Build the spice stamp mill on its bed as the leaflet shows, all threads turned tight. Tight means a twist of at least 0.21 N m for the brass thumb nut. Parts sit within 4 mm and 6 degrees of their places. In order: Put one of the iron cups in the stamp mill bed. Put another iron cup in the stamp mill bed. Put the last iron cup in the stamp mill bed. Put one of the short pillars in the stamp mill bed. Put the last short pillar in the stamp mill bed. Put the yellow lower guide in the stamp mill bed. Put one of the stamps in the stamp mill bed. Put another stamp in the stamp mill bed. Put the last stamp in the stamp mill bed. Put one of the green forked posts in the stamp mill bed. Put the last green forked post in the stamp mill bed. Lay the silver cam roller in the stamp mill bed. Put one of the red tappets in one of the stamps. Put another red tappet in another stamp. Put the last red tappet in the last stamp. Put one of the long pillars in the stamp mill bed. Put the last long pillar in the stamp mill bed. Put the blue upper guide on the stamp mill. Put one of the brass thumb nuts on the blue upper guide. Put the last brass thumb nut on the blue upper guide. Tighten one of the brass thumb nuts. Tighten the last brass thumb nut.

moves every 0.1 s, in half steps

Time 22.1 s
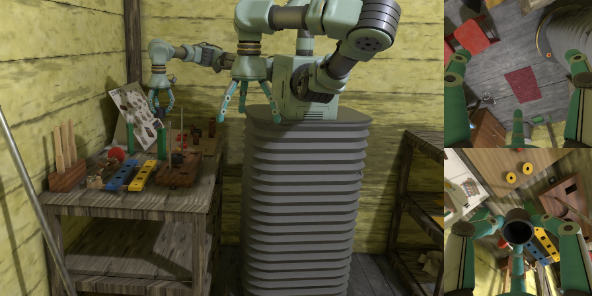C517 R437574620500600500541500409043t500470646i525515646m474515646e482520675 L517548481500600500491500600142t500582647i571459647m429459647e579493449

R527494345500484500500
R526494347500484500500
R528496347498484500500
R528502349498486500500
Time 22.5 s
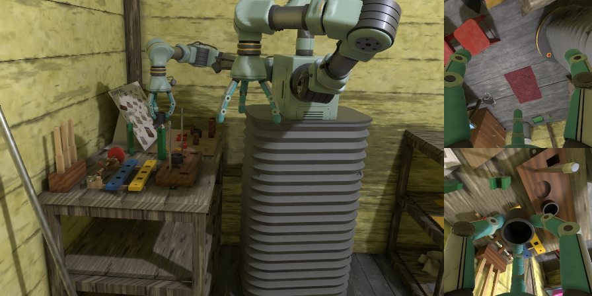C517 R441573593500600501550500413043t500470646i525515646m474515646e475519654 L517549481500600500491500600142t500582647i571459647m429459647e579493449

R535514352498486500500
R540530361500484500500
R549558388500484500500
R557586421498486500500
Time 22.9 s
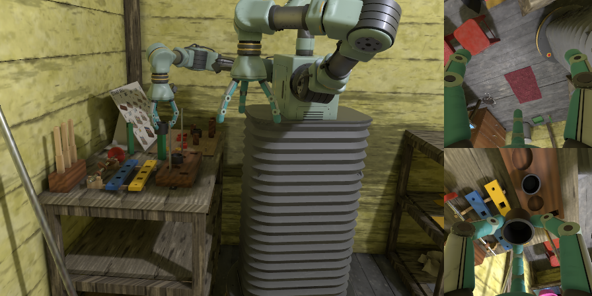C517 R447579568500600501558500418043t500470646i525515646m474515646e474522633 L517549481500600500491500600142t500582647i571459647m429459647e579493449

R560612459498486500500
R558622482498486500500
R542608497500488500500e502588498
R526584499500492500500e504572499
